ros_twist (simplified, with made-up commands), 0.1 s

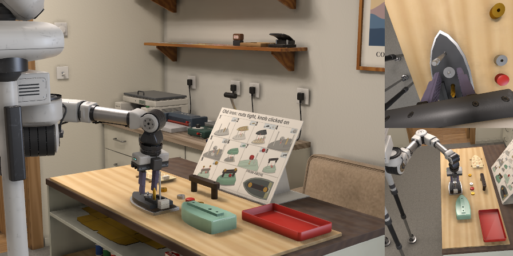R 628 74 66, -1 15 -99, 100 0 -1, 34. Base. Camera -355 -1483 580, 59 79 -17, 80 -60 0

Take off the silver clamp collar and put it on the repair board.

twist: {linear: {x: 0.000, y: 0.001, z: -0.038}, angular: {x: 0.04, y: -0.01, z: 0.00}}
gripper: {position: 0.034}
cmd_vel: {linear: {x: 0.000, y: 0.000}, angular: {z: 0.00}}
